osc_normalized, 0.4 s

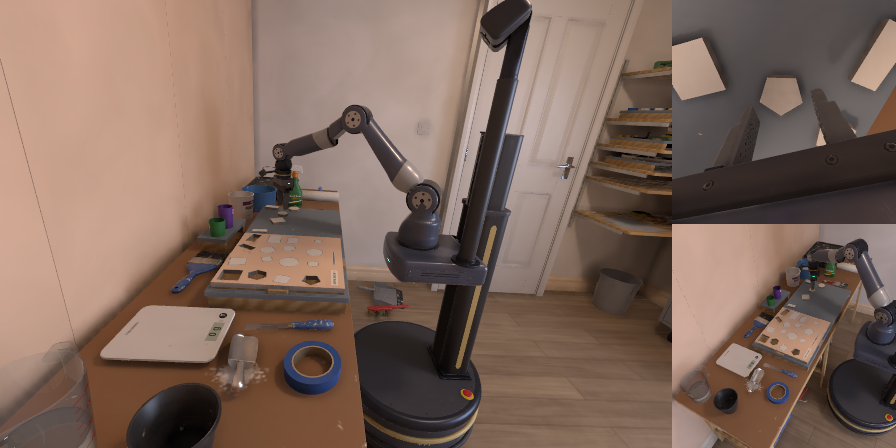R 591 -230 99, 0 0 -100, 49 -87 0, 54. Base. Camera 414 1051 484, -4 -94 -34, -100 2 7

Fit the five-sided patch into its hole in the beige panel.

[-0.001, 0.011, 0.001, 0.000, 0.000, 0.000, 0.02, 0.000, 0.000, 0.000]
